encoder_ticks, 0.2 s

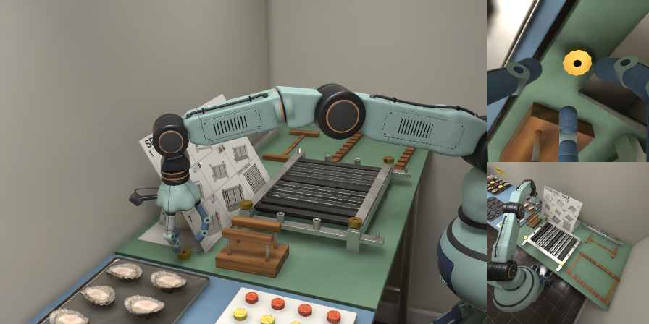R joints -16 58 33 -6 81 118, 645 174 59, 0 -6 -100, -20 -98 6, 50, tips 0 -33 147, 29 17 146, -28 17 147. Torso joints 230. Base. Camera 328 1188 664, 16 -91 -38, -99 -15 -4
1865,2706,2423,1980,2971,3393,50,0,-33,147,29,17,146,-28,17,147,230,0,0,2048

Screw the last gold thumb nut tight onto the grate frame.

1869,2716,2411,1980,2970,3389,50,0,-33,147,29,17,146,-28,17,147,230,0,0,2048
